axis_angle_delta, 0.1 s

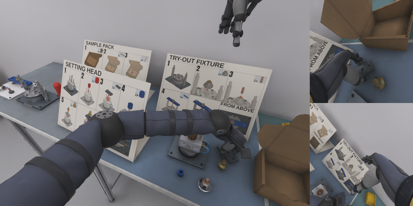R 586 -172 411, 0 0 -100, 100 0 0, 96, tips 15 -12 123, 21 106 124, 4 106 125, -13 107 122, -28 104 102. L 477 -258 14, 0 0 -100, -41 91 0, 35, tips 14 -22 124, 24 -72 125, 6 -72 125, -10 -43 56, -22 -42 51. Base. Camera 135 5 531, 77 5 -64, 6 -100 0

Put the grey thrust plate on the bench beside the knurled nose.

right position: 0.0 0.0 0.0
left position: 0.0 0.0 0.8; rotation: -0.04 -0.03 1.00 0.3; gripper: 4.1; thumb: 0.0 0.4 0.0; index: 0.0 -0.3 0.0; middle: 0.0 -0.3 0.0; ring: 0.0 0.1 0.0; little: 0.0 0.0 0.0
base: 0.0 0.0 0.0
